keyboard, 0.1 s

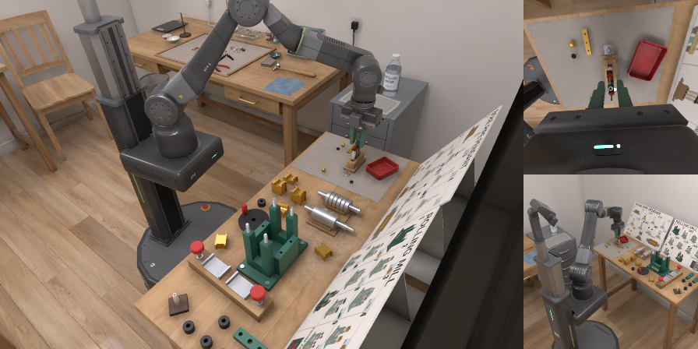R 254 658 922, -1 100 0, 78 0 -62, 22. Base. Camera 753, -5 64 77, 100 7 0

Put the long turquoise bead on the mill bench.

> x22
